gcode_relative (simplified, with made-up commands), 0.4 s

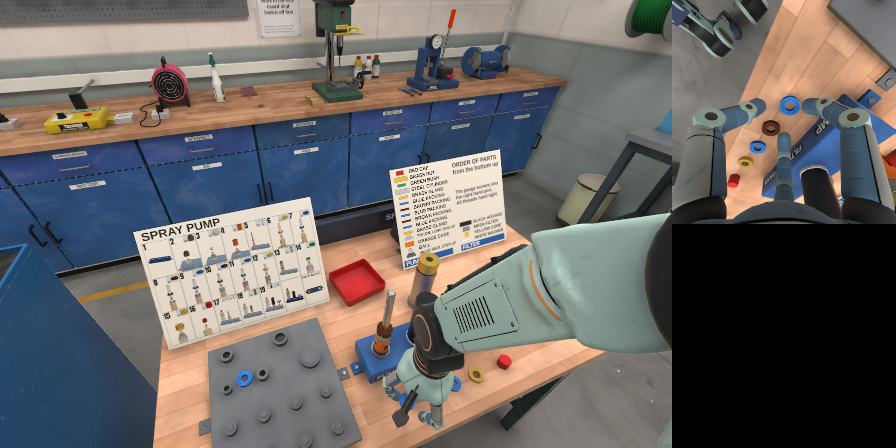R 311 69 42, 2 2 -100, 92 39 3, 48, tips 0 -32 146, 28 16 147, -28 16 147. Base. Camera 63 213 669, 78 2 -62, 3 -100 0

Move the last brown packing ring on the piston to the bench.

G91 G1 X8.8 Y-2.9 Z55.7 A4.4 B-6.5 C11.6 S47.9
